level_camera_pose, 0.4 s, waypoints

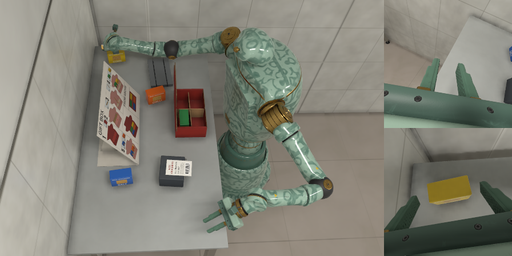R -343 1382 1457, -14 76 63, 97 -1 24, 109. L 134 1307 453, -80 53 -29, -34 0 94, 31. Base. Camera 2352, 5 83 56, 100 -5 0
R414845614486576563597499524109 L534827363420553471466500594031 B500500500

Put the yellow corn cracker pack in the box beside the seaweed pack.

R413856621485576563597499524109
